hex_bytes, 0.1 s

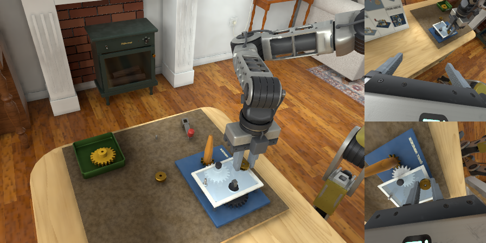R 173 531 484, 0 100 0, 96 0 29, 27. L 455 345 250, -73 67 16, 25 4 97, 110. Base. Camera 601, 3 64 77, 100 -4 0

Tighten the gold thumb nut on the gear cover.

800800800800800800FFF800800800800800800000800800800
